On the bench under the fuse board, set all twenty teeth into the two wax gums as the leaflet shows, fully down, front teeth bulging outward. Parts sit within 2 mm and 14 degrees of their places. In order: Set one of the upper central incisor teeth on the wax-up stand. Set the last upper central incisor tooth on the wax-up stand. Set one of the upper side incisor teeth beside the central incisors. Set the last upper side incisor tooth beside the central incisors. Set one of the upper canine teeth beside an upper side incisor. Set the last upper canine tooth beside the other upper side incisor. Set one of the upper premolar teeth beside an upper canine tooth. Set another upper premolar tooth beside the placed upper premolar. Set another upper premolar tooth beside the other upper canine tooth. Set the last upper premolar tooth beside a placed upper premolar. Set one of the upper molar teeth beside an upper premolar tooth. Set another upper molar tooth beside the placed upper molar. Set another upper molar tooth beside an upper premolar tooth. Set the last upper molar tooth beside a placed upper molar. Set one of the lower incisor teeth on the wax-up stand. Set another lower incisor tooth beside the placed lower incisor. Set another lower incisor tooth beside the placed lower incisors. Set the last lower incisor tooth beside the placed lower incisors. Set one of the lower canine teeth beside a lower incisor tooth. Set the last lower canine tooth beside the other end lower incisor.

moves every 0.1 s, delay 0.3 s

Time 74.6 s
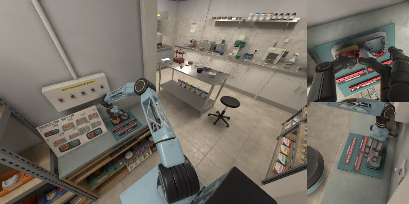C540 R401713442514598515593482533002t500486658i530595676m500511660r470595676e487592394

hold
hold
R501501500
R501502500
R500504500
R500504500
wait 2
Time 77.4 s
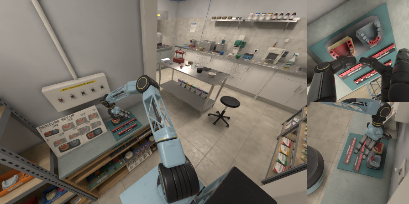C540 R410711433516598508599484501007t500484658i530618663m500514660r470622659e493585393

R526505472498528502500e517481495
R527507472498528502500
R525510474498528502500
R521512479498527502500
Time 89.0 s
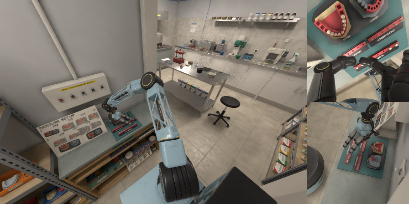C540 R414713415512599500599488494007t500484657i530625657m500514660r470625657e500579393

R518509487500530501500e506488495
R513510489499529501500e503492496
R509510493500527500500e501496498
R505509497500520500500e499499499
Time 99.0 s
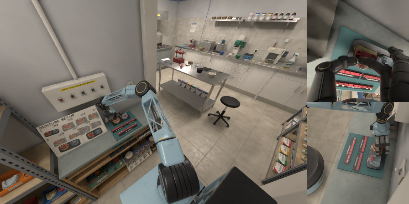C540 R391715434508599513550485585002t500486658i530594676m500511661r470594676e488598397

Rt500498500m500502500
R500499500t500498500m500502500
R500494500t500495500i500502499m500506500r500502499
R502489500500501500500t500499500i500515492m500502500r500515492
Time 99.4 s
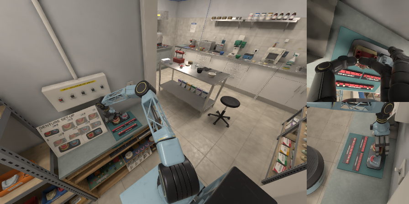C540 R391715434508599513551485585004t500485658i530594676m500512661r470594676e488598397

R509490498500508500500i500520489r500520489
R518495496500517500500i500520488m500498499r500517490
R525498495500524500500i500516488m500499499r500514490
R529498494500527501500i500511491r500512491
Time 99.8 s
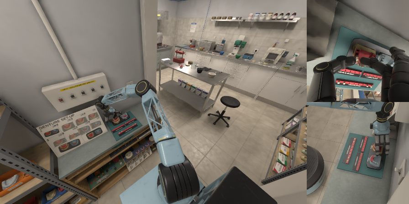C540 R393711434508599513555484582009t500483658i530606670m500515661r470606670e489595396

R530499493500528501500
R531500493500529500500i500504497r500506496
R531501493500529500500
R531501494500529500500
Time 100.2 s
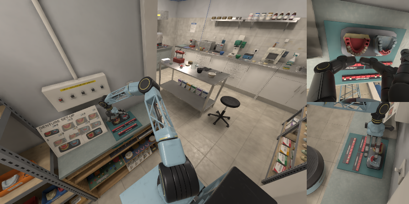C540 R405711431511599510582485555008t500484658i530622659m500514660r470623659e496589396

R531501494499528500500
R531502494499528500500r500501499
R530503494500528500500
R531503493500529500500
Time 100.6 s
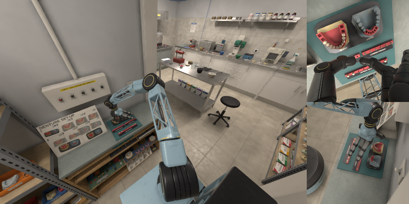C540 R418711428514599504598486515008t500484658i530624657m500514660r470624658e503583395

R531504493500529500500r500502498
R531506494500528500500
R530507494500528500500
R529509494500528500500
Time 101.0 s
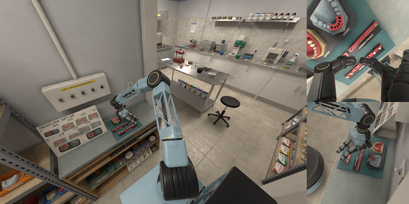C540 R432713425514599499595486472008t500484658i530624657m500514660r470623658e511578394

R523510496500527499500
R517511498500525499500
R509509498500518500500
R504506499500511500500
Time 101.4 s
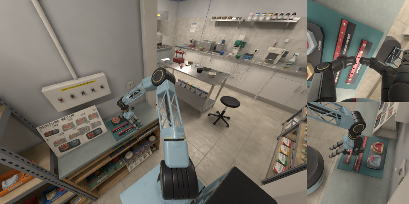C540 R443717423512599494575487435008t500484658i530624657m500514660r470623659e517574393

R501503500500505500500
hold
hold
hold
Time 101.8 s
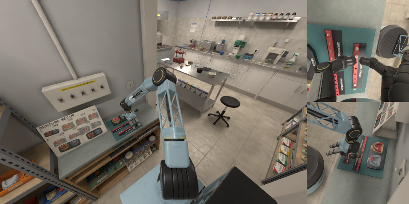C540 R446720422511599492561487422008t500484658i530624657m500514660r470623659e517574393

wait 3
R500505500
R500511501
R500511501
R500507500t500502500m500498500r500502498
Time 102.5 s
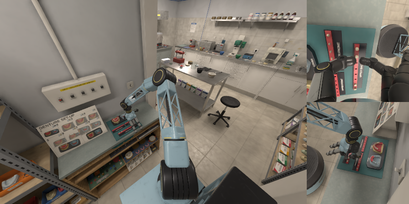C540 R446720422511599492561487422008t500484658i530624657m500514660r470623659e517575393

Rt500505500m500495500
R500500499501499500500
R500500500t500500499m500499500
R500500500500499500500t500501498i500499501m500497497r500502498
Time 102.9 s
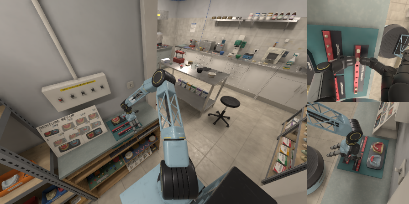C540 R446724422511599491561487422006t500484658i530624657m500514660r470622659e516577394

Rt500502498i500493506m500495497r500498502
Rt500503498m500495497r500495504
R500500499t500504498i500492506r500492506
Ri500492506r500492506
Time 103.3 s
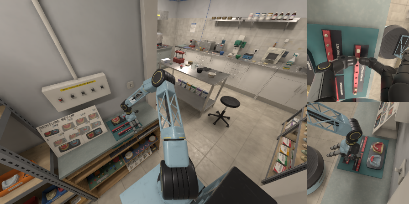C540 R446724422511599492562487423003t500485658i530624658m500512660r470622660e516577394

Ri500492506r500495504
Ri500492505r500498501
Ri500492505
Ri500492505
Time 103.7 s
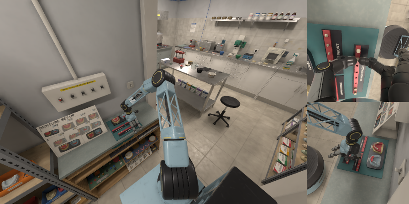C540 R446724422511599492562487423003t500485658i530614665m500512660r470609669e516577394

Ri500492505r500496502
R500497500i500492504r500494503
R500493500i500495502r500494504
R500488500i500497501r500494503
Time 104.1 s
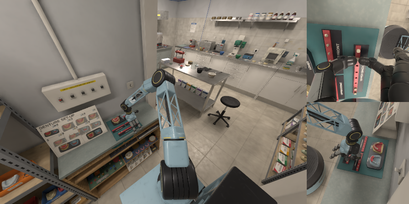C540 R446724422511599492562487423003t500486658i530605672m500512660r470608670e516577394

R499485500500498499500i500496502r500495502
R491482503500491499500r500498501
R481481507500482499500i500497501r500497501
R470482511500474498500r500496502
